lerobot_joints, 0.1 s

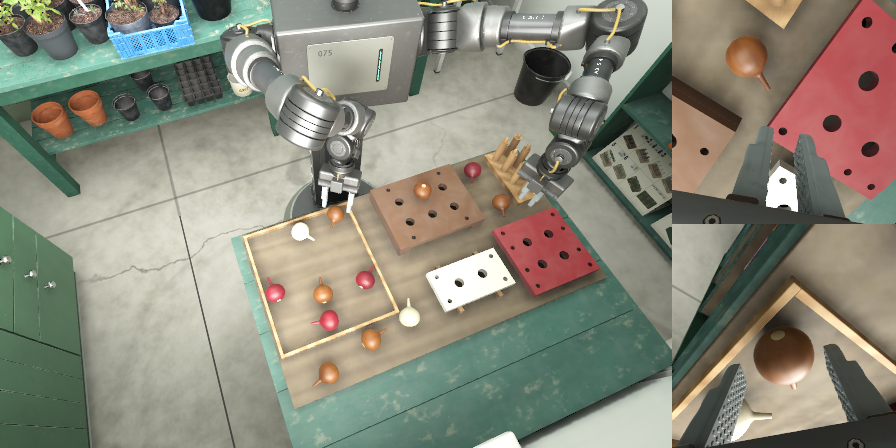R joints 109 -15 -123 133 -69 -14 -103, 362 -71 66, 31 -14 -94, 41 91 0, 62. L joints 124 53 -129 107 -73 15 84, 484 421 168, 0 0 -100, 83 56 0, 19. Torso joints 780. Base. Camera 963 -170 1068, -47 8 -88, 16 99 0
{"right_j1.pos": 109.3, "right_j2.pos": -15.1, "right_j3.pos": -122.5, "right_j4.pos": 132.7, "right_j5.pos": -69.1, "right_j6.pos": -14.2, "right_j7.pos": -102.9, "right_grip.pos": 56, "left_j1.pos": 123.6, "left_j2.pos": 52.8, "left_j3.pos": -129.0, "left_j4.pos": 107.1, "left_j5.pos": -73.4, "left_j6.pos": 15.5, "left_j7.pos": 83.7, "left_grip.pos": 17, "t1.pos": 779.8, "forward.pos": 0.0, "left.pos": 0.0, "turn_left.pos": 0.0}

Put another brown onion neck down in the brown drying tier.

{"right_j1.pos": 106.3, "right_j2.pos": -14.6, "right_j3.pos": -124.7, "right_j4.pos": 131.1, "right_j5.pos": -69.4, "right_j6.pos": -17.1, "right_j7.pos": -104.1, "right_grip.pos": 56, "left_j1.pos": 123.7, "left_j2.pos": 52.9, "left_j3.pos": -129.0, "left_j4.pos": 107.3, "left_j5.pos": -73.4, "left_j6.pos": 15.4, "left_j7.pos": 83.7, "left_grip.pos": 17, "t1.pos": 779.8, "forward.pos": 0.1, "left.pos": 0.0, "turn_left.pos": 0.0}
